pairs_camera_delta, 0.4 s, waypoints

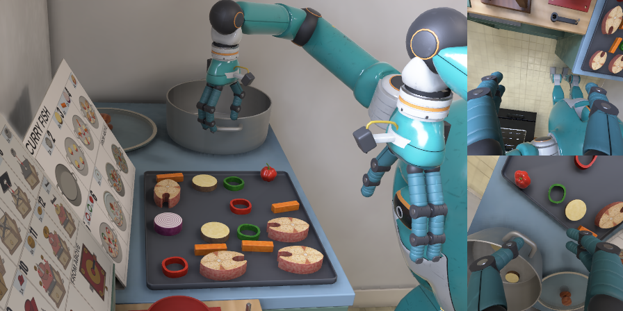R -27 -83 1302, -5 89 46, -64 32 -69, 67, tips 0 -43 145, 12 41 147, -12 42 147. L 210 79 742, -9 89 45, -26 -46 85, 126, tips 0 75 145, 12 -74 147, -12 -74 147. Base. Camera 651, 8 -89 -45

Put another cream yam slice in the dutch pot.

R: position x=-28 y=+77 z=-49 rotation rx=+0.7 ry=+2.2 rz=+2.7 grip=+1 thumb thumb_x=+0 thumb_y=+0 thumb_z=+0 index index_x=+0 index_y=+0 index_z=+0 middle middle_x=+0 middle_y=+0 middle_z=+0 | L: position x=+0 y=+0 z=+0 rotation rx=+0.1 ry=+0.0 rz=+0.0 | base forward=+0 left=+0 turn_left=+0.0
